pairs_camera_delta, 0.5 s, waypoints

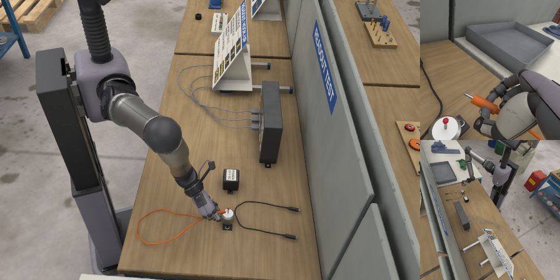R 32 244 1230, 51 52 69, 23 69 -69, 3, tips 15 27 90, 15 47 91, 5 38 52, -9 36 47. Base. Camera 1135, 0 -71 -71

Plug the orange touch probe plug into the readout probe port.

position x=+24 y=-140 z=+138 rotation rx=-0.5 ry=+10.5 rz=+12.9 grip=-2 thumb thumb_x=+1 thumb_y=+6 thumb_z=-2 index index_x=+1 index_y=-6 index_z=-3 middle middle_x=+0 middle_y=+0 middle_z=+0 ring ring_x=+0 ring_y=+0 ring_z=+0
